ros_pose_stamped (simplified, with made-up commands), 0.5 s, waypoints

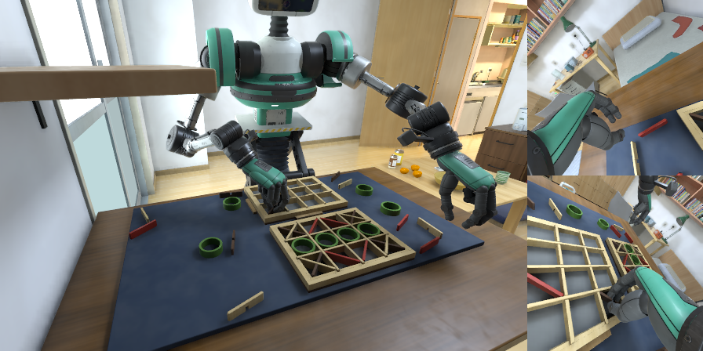R 442 -118 36, 5 8 -100, 60 79 9, 3, tips 14 36 124, 23 54 126, 7 55 125, -10 43 56, -22 42 51. L 658 223 83, 8 2 -100, -95 -30 -8, 19, tips 15 -30 124, 23 -63 125, 6 -64 125, -10 -40 66, -21 -39 59. Base. Camera 1014 -281 384, -89 21 -40, 23 97 -1
right_pose: {position: {x: 0.4421, y: -0.1182, z: 0.0360}, orientation: {x: 0.320, y: 0.946, z: 0.045, w: 0.012}}
right_gripper: {position: 0.0033}
right_thumb: {thumb_x: 0.0140, thumb_y: 0.0362, thumb_z: 0.1241}
right_index: {index_x: 0.0231, index_y: 0.0545, index_z: 0.1257}
right_middle: {middle_x: 0.0067, middle_y: 0.0547, middle_z: 0.1249}
right_ring: {ring_x: -0.0104, ring_y: 0.0430, ring_z: 0.0556}
right_little: {little_x: -0.0221, little_y: 0.0419, little_z: 0.0508}
left_pose: {position: {x: 0.6584, y: 0.2233, z: 0.0826}, orientation: {x: -0.805, y: 0.592, z: -0.027, w: 0.032}}
left_gripper: {position: 0.0190}
left_thumb: {thumb_x: 0.0151, thumb_y: -0.0296, thumb_z: 0.1245}
left_index: {index_x: 0.0235, index_y: -0.0635, index_z: 0.1249}
left_middle: {middle_x: 0.0059, middle_y: -0.0636, middle_z: 0.1254}
left_ring: {ring_x: -0.0101, ring_y: -0.0404, ring_z: 0.0657}
left_little: {little_x: -0.0211, little_y: -0.0391, little_z: 0.0594}
base: {forward: 0.0000, left: 0.0000, turn_left: 0.000}

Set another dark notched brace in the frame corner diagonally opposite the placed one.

right_pose: {position: {x: 0.4422, y: -0.1183, z: 0.0374}, orientation: {x: 0.320, y: 0.946, z: 0.045, w: 0.013}}
right_gripper: {position: 0.0123}
right_thumb: {thumb_x: 0.0149, thumb_y: 0.0326, thumb_z: 0.1239}
right_index: {index_x: 0.0231, index_y: 0.0612, index_z: 0.1257}
right_middle: {middle_x: 0.0067, middle_y: 0.0600, middle_z: 0.1247}
right_ring: {ring_x: -0.0104, ring_y: 0.0405, ring_z: 0.0633}
right_little: {little_x: -0.0212, little_y: 0.0398, little_z: 0.0566}
left_pose: {position: {x: 0.6583, y: 0.2234, z: 0.0828}, orientation: {x: -0.805, y: 0.592, z: -0.027, w: 0.032}}
left_gripper: {position: 0.0192}
left_thumb: {thumb_x: 0.0152, thumb_y: -0.0296, thumb_z: 0.1244}
left_index: {index_x: 0.0240, index_y: -0.0640, index_z: 0.1247}
left_middle: {middle_x: 0.0059, middle_y: -0.0643, middle_z: 0.1254}
left_ring: {ring_x: -0.0102, ring_y: -0.0406, ring_z: 0.0655}
left_little: {little_x: -0.0208, little_y: -0.0391, little_z: 0.0593}
base: {forward: -0.0001, left: 0.0000, turn_left: 0.000}
